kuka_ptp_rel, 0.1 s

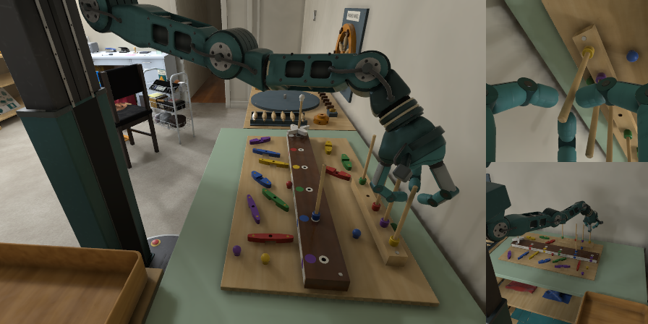R joints 21 70 24 -25 -46 -128, 744 -276 166, 31 -1 -95, -51 85 -18, 20, tips 0 -18 137, 16 9 136, -16 9 136. Torso joints 644. Base. Camera 476 -694 476, -10 85 -51, 99 11 -1

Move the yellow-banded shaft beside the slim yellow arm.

GRIP(12.7)
SET_thumb({thumb_x 0.0, thumb_y 2.0, thumb_z 0.0})
SET_index({index_x -2.0, index_y -1.0, index_z 0.0})
SET_middle({middle_x 2.0, middle_y -1.0, middle_z 0.0})
